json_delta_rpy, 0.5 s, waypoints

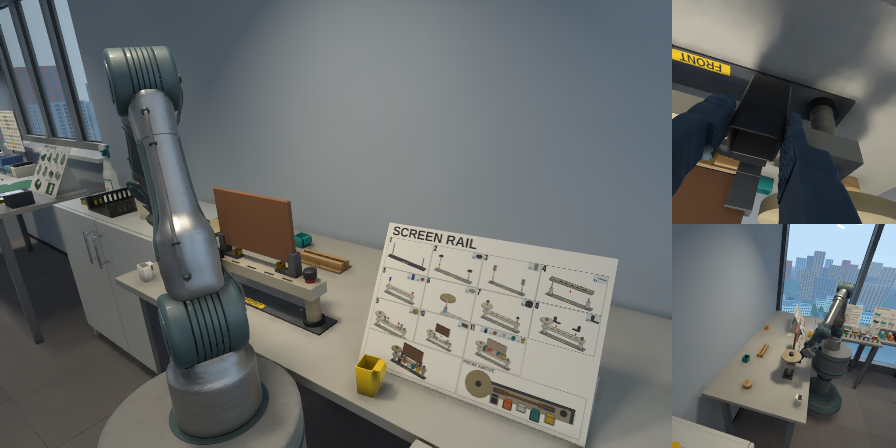R 188 470 130, 40 10 -91, -24 97 0, 43. Base. Camera -145 -645 588, 54 77 -34, 80 -59 -7

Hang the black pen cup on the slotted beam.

{"arm": {"position": {"x": 0.4, "y": 0.6, "z": -8.4}, "rotation": {"roll": 0.2, "pitch": 0.0, "yaw": 0.0}, "grip": 0.44}, "base": {"forward": 0.0, "left": -0.2, "turn_left": 0.0}}
